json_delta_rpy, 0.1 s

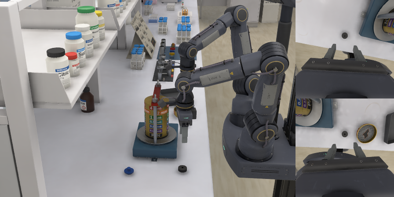R 358 -91 168, 0 0 -100, 14 -99 0, 56. L 365 286 169, 0 0 -100, 14 -99 0, 56. Base. Camera 366 1584 937, 10 -90 -43, -99 -10 -1

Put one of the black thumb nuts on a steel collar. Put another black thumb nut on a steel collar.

{"right": {"position": {"x": 0.0, "y": 0.0, "z": -21.5}, "rotation": {"roll": 0.0, "pitch": 0.1, "yaw": 0.6}}, "left": {"position": {"x": -0.1, "y": -0.1, "z": -22.1}, "rotation": {"roll": 0.2, "pitch": 0.0, "yaw": 0.6}}}
